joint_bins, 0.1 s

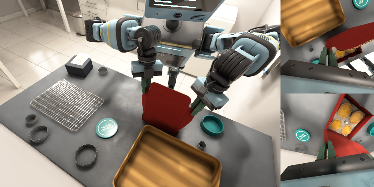R joints 147 19 -84 84 98 -93 43, 580 -46 197, 23 10 -97, -40 91 0, 6. L joints 163 25 -118 73 -52 77 -14, 632 150 196, 14 -19 -97, -80 -60 0, 7. Torso joints 247. Base. Camera 982 3 628, -65 -12 -75, -24 97 6

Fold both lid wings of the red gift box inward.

132 122 123 125 128 124 166 18 136 124 119 135 127 122 169 18 128 128 128 128
